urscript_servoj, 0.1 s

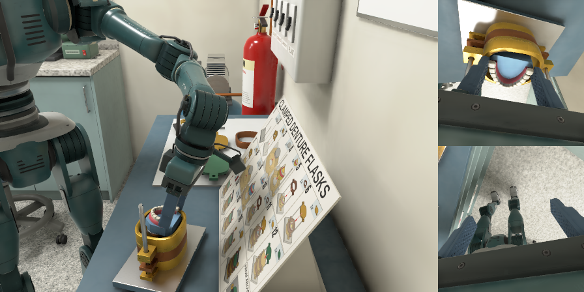R joints 119 47 -94 114 -65 98 -112, 378 -176 1225, 0 0 -100, 0 -100 0, 110. L joints 67 20 -68 52 -96 88 63, 567 132 951, -16 -29 -95, 60 -79 14, 63. Torso joints 502. Base. Camera 1038 -150 1347, -69 58 -43, 65 76 0
servoj([2.0803, 0.8229, -1.6477, 1.9852, -1.1322, 1.7019, -1.9628]) # right
rq_move(0) # right
servoj([1.1766, 0.3481, -1.1858, 0.9035, -1.6749, 1.5300, 1.1050]) # left
rq_move(109) # left
set_torso([0.502])
set_base([0.000, 0.000, 0.0000])

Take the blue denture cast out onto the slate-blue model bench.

servoj([1.1853, 0.3538, -1.1832, 0.9167, -1.6705, 1.5415, 1.1147]) # left
rq_move(131) # left
set_base([0.000, 0.000, 0.0002])
